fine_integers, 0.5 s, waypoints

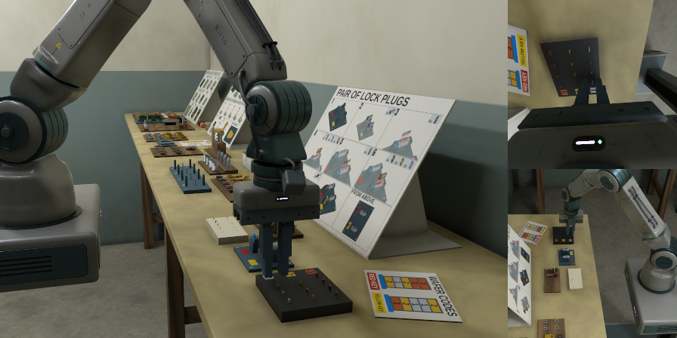R 415 -320 44, 0 1 -100, -100 -1 0, 12. Camera 205 -948 331, 27 94 -22, 96 -27 0
41472,-31968,4430,-22246,22086,148,1237

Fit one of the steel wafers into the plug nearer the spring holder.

41465,-31903,3143,-22237,22057,35,1237
